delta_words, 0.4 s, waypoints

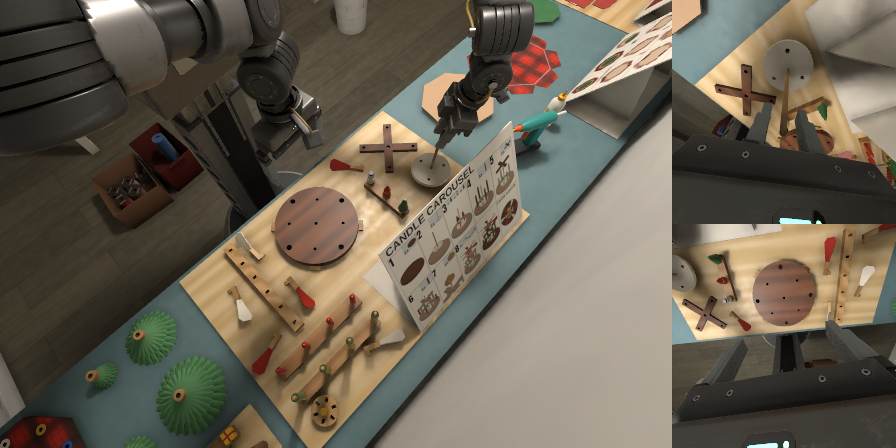R -114 535 386, 0 100 0, -63 0 -78, 110. L 207 691 543, -26 97 0, -2 0 -100, 34. Base. Camera 877, -7 91 41, 100 7 0

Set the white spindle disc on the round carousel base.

R right 0 L right 0 tipaway 0 close 33
